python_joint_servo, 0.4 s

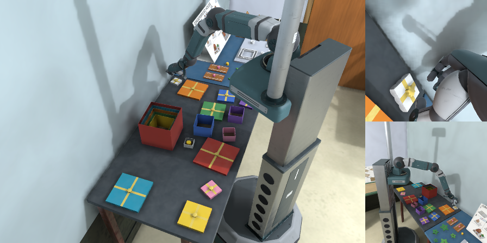R joints -2 91 63 -18 -32, 726 14 51, 20 -31 -93, 89 45 4, 22, tips 17 21 106, 17 73 108, 6 44 74. Torso joints 905. Base. Camera -521 913 1213, 56 -42 -71, -63 -78 -4
arm.servo_j([-0.029, 1.582, 1.101, -0.310, -0.561])
arm.gripper.move(0.022)
arm.move_thumb(0.017, 0.021, 0.106)
arm.move_index(0.017, 0.073, 0.108)
arm.move_middle(0.006, 0.044, 0.074)
torso.move(0.905)
base.move(0.000, 0.000, 0.000)

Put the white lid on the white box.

arm.servo_j([-0.023, 1.612, 1.042, -0.292, -0.574])
